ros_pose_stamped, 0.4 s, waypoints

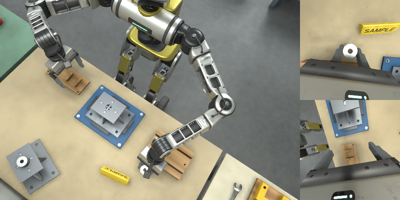R 423 -135 1050, 1 30 -95, 100 -2 0, 110. L 569 335 911, 38 -5 -93, -13 -99 0, 40. Base. Camera 692 328 1981, -36 -13 -93, -53 84 9
right_pose: {position: {x: 0.4235, y: -0.1351, z: 1.0504}, orientation: {x: -0.707, y: -0.691, z: -0.109, w: 0.107}}
right_gripper: {position: 0.1099}
left_pose: {position: {x: 0.5688, y: 0.3348, z: 0.9112}, orientation: {x: 0.979, y: -0.066, z: 0.193, w: 0.011}}
left_gripper: {position: 0.0396}
base: {forward: 0.0000, left: 0.0000, turn_left: 0.000}

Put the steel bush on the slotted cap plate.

right_pose: {position: {x: 0.4234, y: -0.1352, z: 1.0503}, orientation: {x: -0.707, y: -0.691, z: -0.109, w: 0.107}}
left_pose: {position: {x: 0.5289, y: 0.2507, z: 1.0215}, orientation: {x: 0.976, y: -0.106, z: 0.190, w: 0.022}}
left_gripper: {position: 0.0004}
base: {forward: -0.0002, left: 0.0000, turn_left: 0.000}
